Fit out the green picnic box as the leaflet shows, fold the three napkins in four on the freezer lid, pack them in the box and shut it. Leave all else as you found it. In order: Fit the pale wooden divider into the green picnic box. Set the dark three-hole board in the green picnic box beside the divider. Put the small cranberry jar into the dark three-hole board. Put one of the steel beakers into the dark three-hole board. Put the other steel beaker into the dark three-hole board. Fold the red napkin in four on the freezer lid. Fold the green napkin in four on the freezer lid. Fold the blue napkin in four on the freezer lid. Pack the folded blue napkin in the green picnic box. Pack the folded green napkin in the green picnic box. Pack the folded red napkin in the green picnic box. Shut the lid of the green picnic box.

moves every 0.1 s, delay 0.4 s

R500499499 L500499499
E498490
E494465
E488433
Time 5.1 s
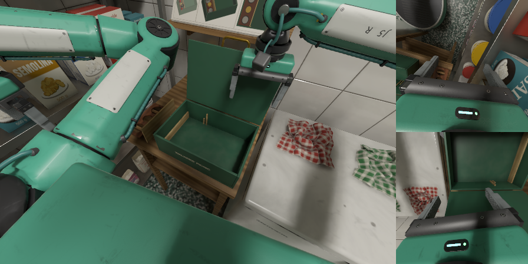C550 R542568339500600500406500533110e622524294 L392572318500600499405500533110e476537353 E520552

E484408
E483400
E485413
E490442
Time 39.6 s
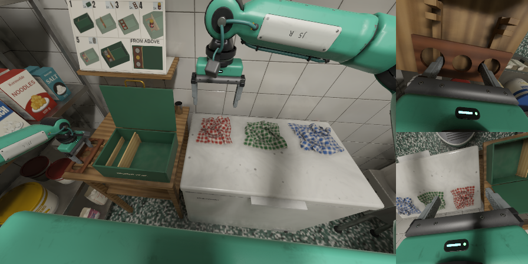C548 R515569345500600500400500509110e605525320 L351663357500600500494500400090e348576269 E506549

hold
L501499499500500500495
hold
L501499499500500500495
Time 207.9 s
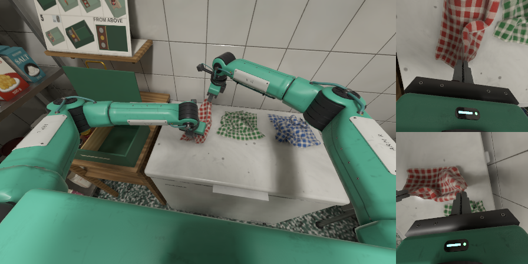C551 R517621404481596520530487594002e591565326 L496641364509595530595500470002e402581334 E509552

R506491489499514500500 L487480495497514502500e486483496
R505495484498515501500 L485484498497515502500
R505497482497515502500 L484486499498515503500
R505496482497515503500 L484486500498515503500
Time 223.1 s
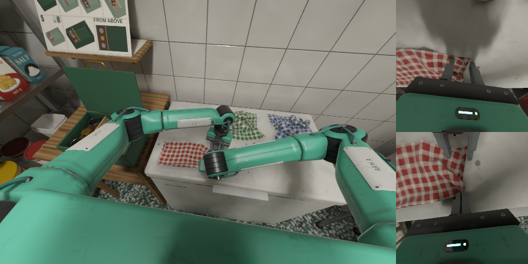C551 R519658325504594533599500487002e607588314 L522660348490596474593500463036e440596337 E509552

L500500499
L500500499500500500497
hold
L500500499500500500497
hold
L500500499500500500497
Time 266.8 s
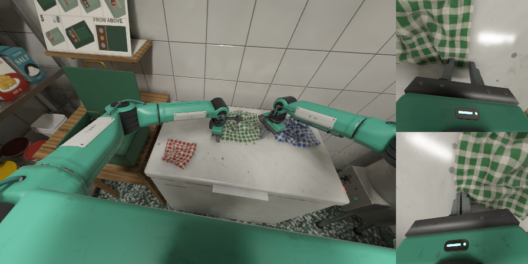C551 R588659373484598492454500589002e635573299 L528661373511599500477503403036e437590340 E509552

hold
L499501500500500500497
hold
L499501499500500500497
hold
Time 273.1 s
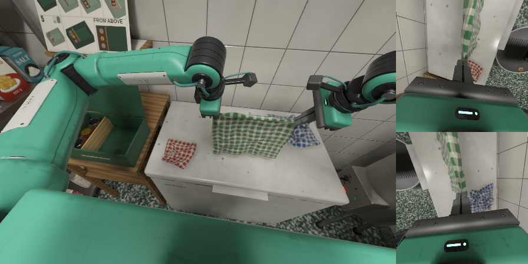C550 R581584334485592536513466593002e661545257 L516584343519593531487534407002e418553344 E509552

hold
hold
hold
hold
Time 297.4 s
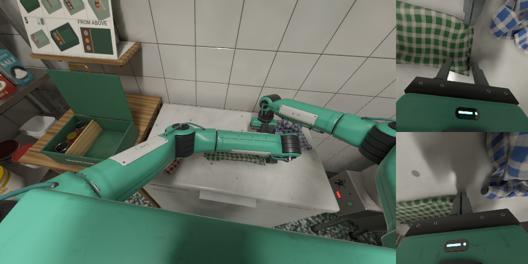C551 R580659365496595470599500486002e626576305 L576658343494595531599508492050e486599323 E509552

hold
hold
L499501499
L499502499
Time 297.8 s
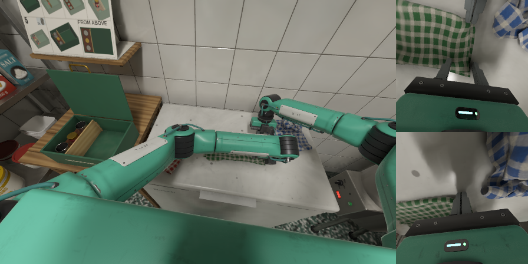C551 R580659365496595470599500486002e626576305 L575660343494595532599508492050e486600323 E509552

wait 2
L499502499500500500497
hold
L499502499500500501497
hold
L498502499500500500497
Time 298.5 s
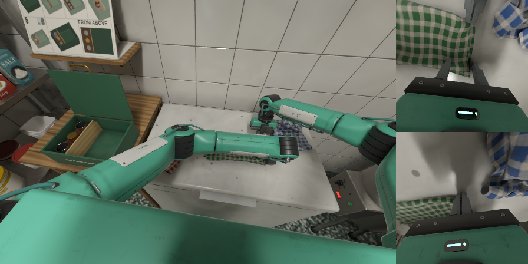C551 R580659365496595470599500486002e626576306 L575661343495595532599508492050e486600323 E509552

hold
L498502500500500501497
hold
L498501500500500501497
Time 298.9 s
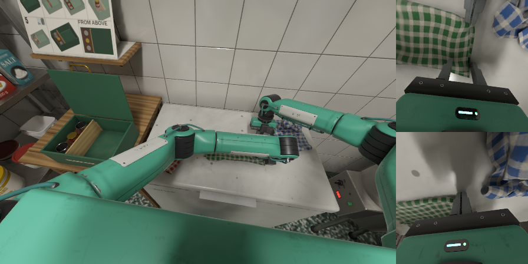C550 R580659365496595470599500486002e626576306 L575661343495595532599508492044e486600323 E509552

hold
L498501500500500500497
hold
L498501500500500501497
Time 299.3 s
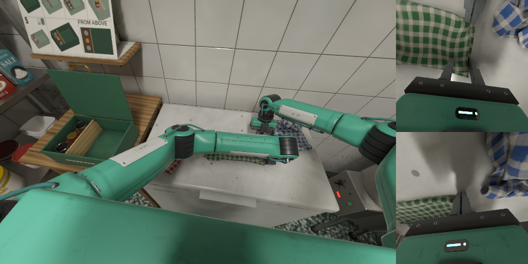C550 R580659365496595470599500486002e626576306 L575661343495595532599508492038e486600323 E509552

hold
L498501499500500500497
hold
L498501499500500501497
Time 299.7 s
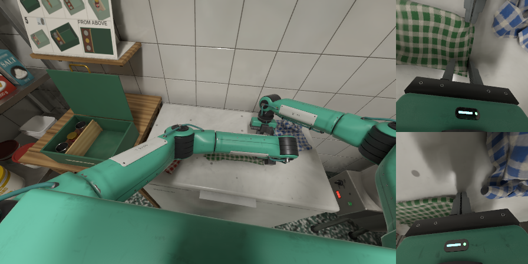C551 R580659365496595470599500486002e626576306 L575661343495595532599507492029e486600323 E509552

hold
L498501499500500500497
hold
L499501500500500500497
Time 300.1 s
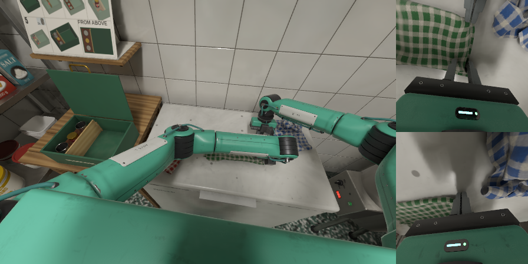C551 R580659365496595470599500486002e626576306 L575661343495595532599508492024e486600323 E509552

hold
L499501499500500500497
hold
L499501499500500500497
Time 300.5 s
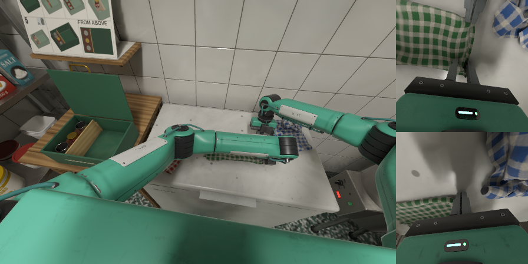C551 R580659365496595470599500486002e626576306 L575661343495595532599508492018e486600323 E509552

hold
L499501499500500500497
hold
hold
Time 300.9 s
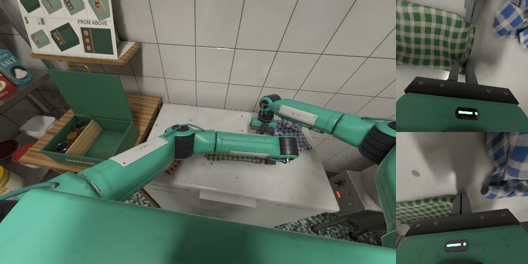C551 R580659365496595470599500486002e626576306 L575661343495595532599508492013e486600323 E509552

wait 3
L499500499500500499496
L499499499
L499499499500500500496
L499499500500500500497
hold
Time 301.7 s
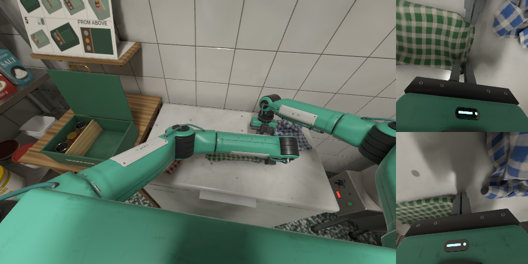C551 R580659365496595470599500486002e626576306 L575661343494595532599509492011e486600323 E509552

hold
hold
R498494499500500500504 L497494499500500499500
R497490499 L496489499500501498504
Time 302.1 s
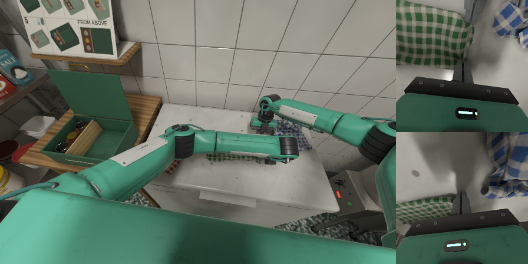C551 R580659365496595470599500486002e626576306 L575661343495595532599508492002e486600323 E509552

R497488499 L496487500500501497500
R497488499 L496486499499501497500
R496488500 L496486499499501497500
R496488500 L496487500500501497500
R496488499 L496487500500501498500
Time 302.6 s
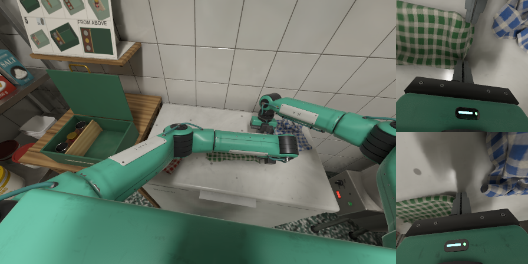C551 R579657365495595470599500486002e626575305 L574659343496595532599507492003e484600324 E509552

R497489499 L496488499500501498500
R498493499 L497492499
hold
hold
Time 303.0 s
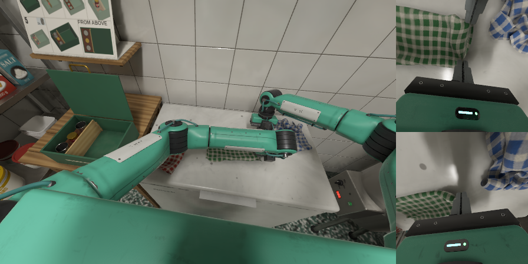C551 R578652365496595470599500486002e627573306 L573653343501595531599502490003e480599327 E509552

hold
R495493500499500498500 L495493499499500498500
R491487500499500497500 L491487500499501497500
R489485500500500496500 L489485501500501496500
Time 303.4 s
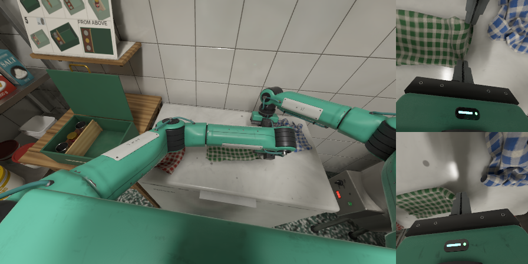C551 R578649365495595470599500486002e627572306 L572650343503595531599500489003e479598328 E509552

R489485500500500496500 L490485500500501496500
R490485500499500496500 L490485499499501497500
R490485500499500497500 L490485499499501497500
R490486500500500497500 L490486500500501497500
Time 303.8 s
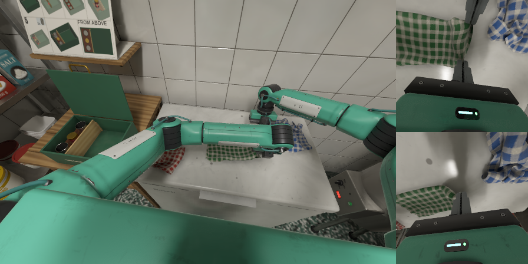C551 R575646366498595469599497486002e626571307 L570646343506595530599497488003e476597330 E509552

R489486500500500496500 L489486500500501496500e486502503
R486488500499500496500 L486488500499501496500
R483490501499500496500 L483491501499500496500
R482492501500500496500 L481492501499500496500
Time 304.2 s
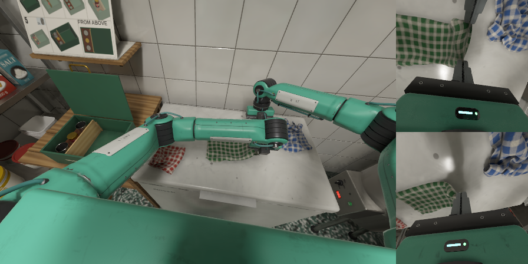C551 R571640366503595468599492486002e623567310 L566640343512595530599492487003e469597332 E509552

R482492501500500496500 L481492501499500496500
R481492501499500496500 L482492501499500496500
R482491501499500496500 L482492501500500497500
R482491501500500496500 L481492501500500497500
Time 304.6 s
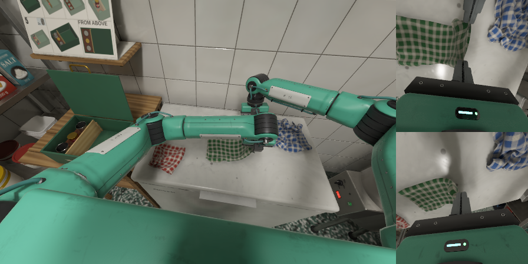C551 R566636366508594467598487486002e619565313 L561636344517594529598487486003e461598334 E509552

R481492500500500496500 L482492501499500496500
R482497500500500496500 L482497501499500496500
R482502501499500496500 L482502501499500496500
R483504501499500497500 L483504501499500497500
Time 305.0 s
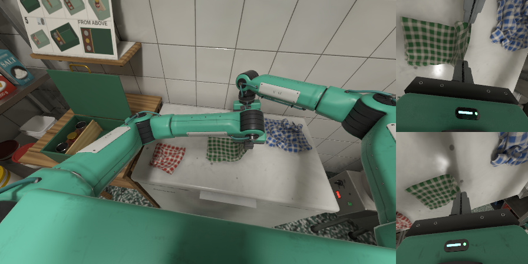C551 R558632367514593467597480486002e612563317 L553632344523593528597481486003e452599335 E509552

R483504500500500497500 L483504501500500497500
R483504500500500496500 L484504500500500496500
R483504500500500496500 L483504500499500496500
R483504500500500497500 L482504501499500497500
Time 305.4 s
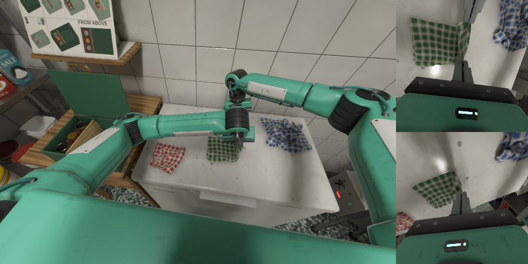C551 R550632368520592466596474487002e604563321 L545632345528592527596475487003e441600335 E509552

R483504500500500497500 L483505501500500497500
R484508501500500497500 L485509500500500497500
R485512500500500497500 L485512500499500497500
R485514500500500497500 L485514500499500497500
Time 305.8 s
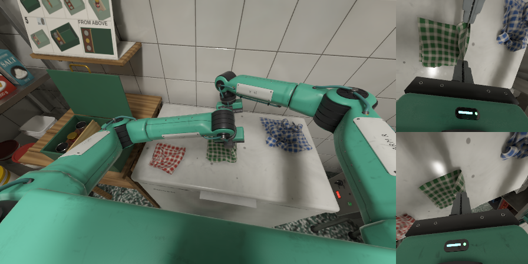C551 R543634368524591465594470486002e596564324 L538634346533591526594470487003e431603333 E509552

R486514500500500497500 L486514500500500497500
R486514500500500497500 L486514500500500497500
R486512500500500497500 L486513500499500497500
R491507499 L491507500
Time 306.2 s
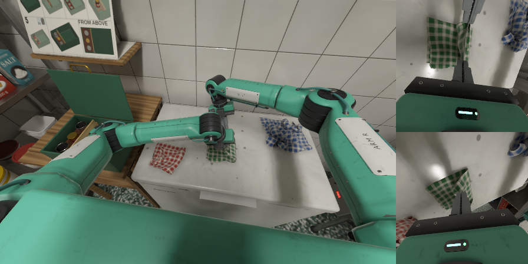C551 R536638369528589465593466487002e587566326 L531638346537589526593466487003e421606329 E509552

L498502499500500499500
hold
hold
R501499499
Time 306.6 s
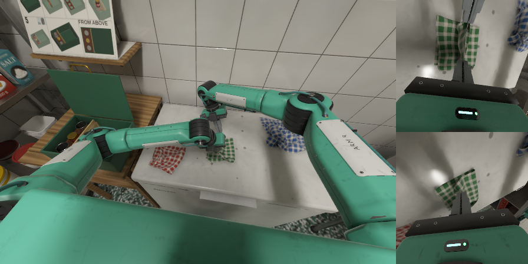C551 R529645369532588464591461487002e578570327 L524645347541588525591461487003e412609324 E509552

hold
hold
R501500499 L502499499
hold
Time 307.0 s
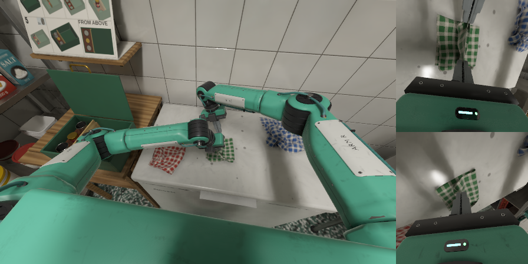C551 R529645369532588465591461487002e577571327 L524645347541588525591461487003e411609324 E509552

hold
L500499499
hold
hold
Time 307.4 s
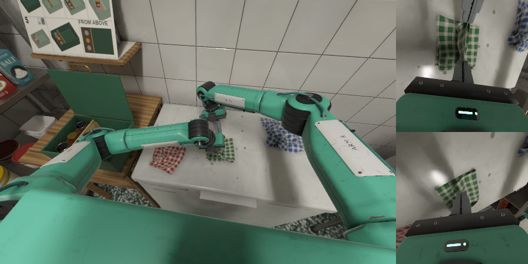C551 R529645369532588465591461487002e577571327 L525645347541587525591461487003e411609324 E509552

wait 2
R497502499499500499500 L497503499
R494506499 L494507499500500499500
R492509499500499498500 L493509500500500498500
R492509500 L492509500500500498500
R492508499500500498500 L493508500
R492508499 L494508500500500499500
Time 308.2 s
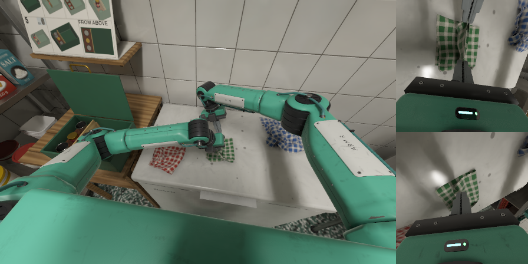C551 R529646370533587464591461487002e575571327 L524646347541588525591461487003e411609324 E509552

R493509500 L493509499
R493509500 L493509499500500499500
R493509499 L494509499e493499498
R494508499 L494509500e494498499
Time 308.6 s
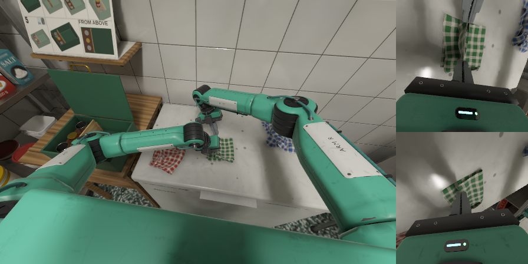C551 R525650370535586464590458488001e569574327 L521650347543586525590459487003e407611320 E509552

R497505499 L497505500e497500499
Le500501499
hold
hold
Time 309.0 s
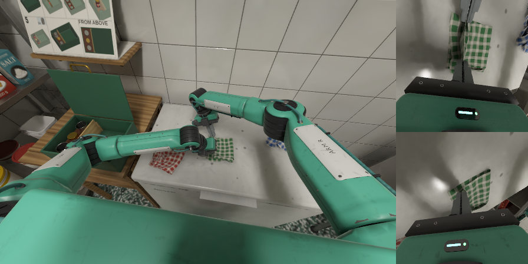C551 R522654370536586463590458487001e564577327 L518654347544586525590457487003e403611318 E509552

hold
hold
hold
R499499499500500499500 L499500498
